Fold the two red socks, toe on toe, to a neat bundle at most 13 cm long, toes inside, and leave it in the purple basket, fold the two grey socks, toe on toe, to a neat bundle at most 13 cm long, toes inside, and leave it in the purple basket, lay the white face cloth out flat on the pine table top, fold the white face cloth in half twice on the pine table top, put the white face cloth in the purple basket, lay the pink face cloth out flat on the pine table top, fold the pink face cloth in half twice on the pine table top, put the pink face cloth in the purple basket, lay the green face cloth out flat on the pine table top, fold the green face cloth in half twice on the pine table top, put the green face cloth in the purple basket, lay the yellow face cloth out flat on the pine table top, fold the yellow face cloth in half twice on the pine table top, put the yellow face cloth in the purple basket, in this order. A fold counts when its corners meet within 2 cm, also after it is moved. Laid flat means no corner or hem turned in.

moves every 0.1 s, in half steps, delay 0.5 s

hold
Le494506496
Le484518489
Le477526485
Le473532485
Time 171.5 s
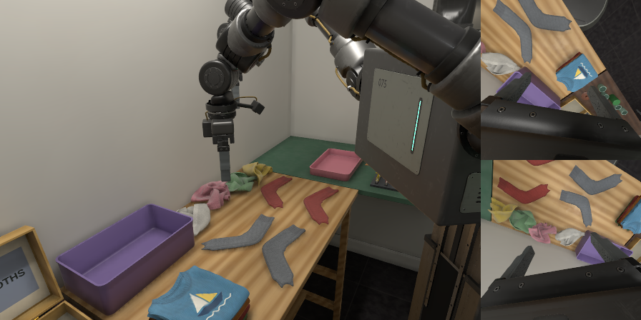C522 R493557511500600500506500400110e552473530 L487577419500600500506500400110e522481368

Le474532487
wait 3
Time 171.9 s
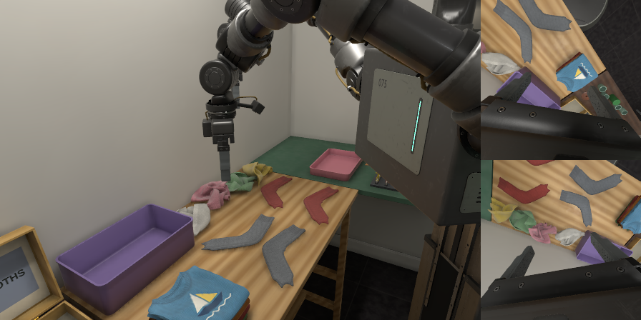C522 R493557511500600500506500400110e552473530 L487577419500600500506500400110e520483367

hold
B500500497
B500500492
B500500486
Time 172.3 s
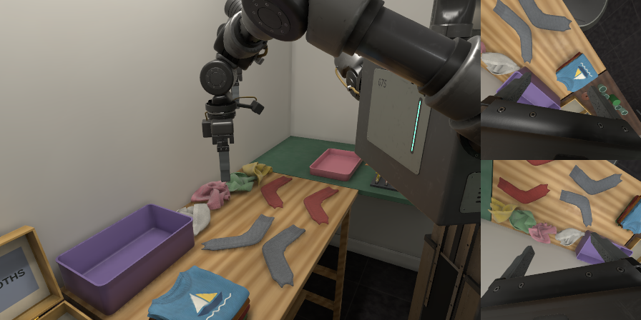C522 R493557511500600500506500400110e552473530 L487577419500600500506500400110e516488365

B500500479
B500500473
R504500502 B500500467
B500500462
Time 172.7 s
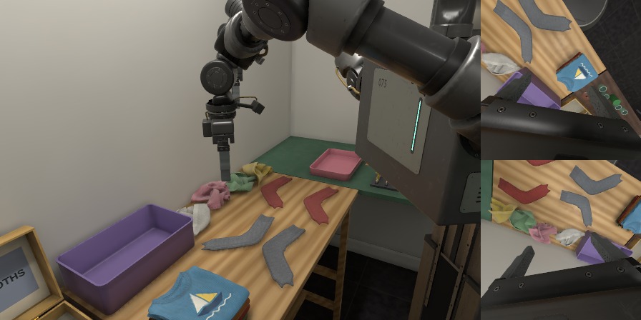C522 R493557511500600500505500400110e552473530 L487577419500600500505500400110e516488365

B500500456
L502500502 B500500452
B500500447
R502498500 B500500441
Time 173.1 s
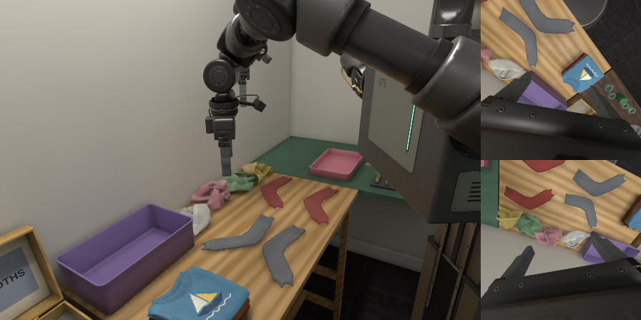C522 R501557519500600500498500400110e559473533 L489577428500600500499500400110e514488370

B500500437
L502498500 B500500433
R502500500 B500500429
R502500500 B500500426
